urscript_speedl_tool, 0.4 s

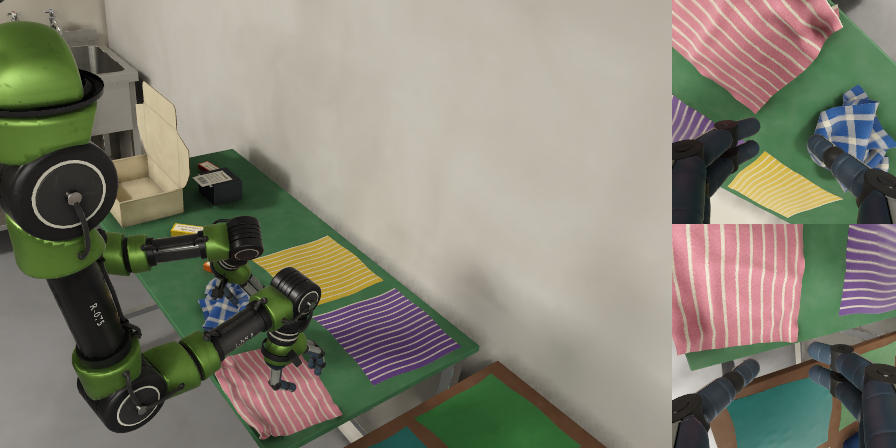R 11 930 912, 35 90 26, 72 -43 54, 43, tips 0 -31 145, 12 29 146, -12 29 146. L -136 920 1128, 26 95 18, -90 17 40, 42, tips 0 30 146, 12 -29 147, -12 -29 147. Base. Camera 1071, 4 52 85, 100 -9 0

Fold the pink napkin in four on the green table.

speedl(in_tool([0.001, 0.018, 0.008, 0.00, 0.00, 0.00]), a=5) # right
rq_move(169) # right
set_thumb([0.000, 0.000, 0.000]) # right
set_index([0.000, 0.000, 0.000]) # right
set_middle([0.000, 0.000, 0.000]) # right
speedl(in_tool([-0.006, -0.014, 0.006, 0.09, -0.08, -0.68]), a=5) # left
rq_move(169) # left
set_thumb([0.000, 0.000, 0.000]) # left
set_index([0.000, 0.000, 0.000]) # left
set_middle([0.000, 0.000, 0.000]) # left
set_base([0.000, 0.000, 0.000])
